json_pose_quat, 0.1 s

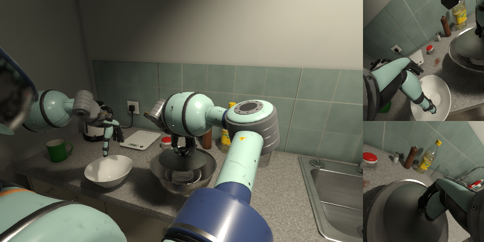R 628 -29 1075, 0 0 -100, 86 -50 0, 11, tips 14 36 121, 20 67 124, 4 57 121, -12 61 122. L 531 210 1109, 0 1 -100, -99 -14 0, 96, tips 15 9 124, 21 -103 125, 4 -102 125, -13 -103 122. Camera -7 -272 1478, 87 33 -37, 36 -93 0
{"right": {"position": [0.628, -0.029, 1.075], "rotation": [0.001, -0.867, -0.498, 0.000], "gripper": 0.011, "thumb": [0.014, 0.036, 0.121], "index": [0.020, 0.067, 0.124], "middle": [0.004, 0.057, 0.121], "ring": [-0.012, 0.061, 0.122]}, "left": {"position": [0.531, 0.210, 1.109], "rotation": [0.001, -0.756, 0.655, 0.004], "gripper": 0.096, "thumb": [0.015, 0.009, 0.124], "index": [0.021, -0.103, 0.125], "middle": [0.004, -0.102, 0.125], "ring": [-0.013, -0.103, 0.122]}}

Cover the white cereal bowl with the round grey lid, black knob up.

{"right": {"position": [0.626, -0.029, 1.046], "rotation": [0.001, -0.867, -0.498, -0.001], "gripper": 0.000, "thumb": [0.018, 0.063, 0.110], "index": [0.020, 0.040, 0.114], "middle": [0.004, 0.050, 0.118]}, "left": {"middle": [0.004, -0.103, 0.125], "ring": [-0.013, -0.103, 0.121]}}
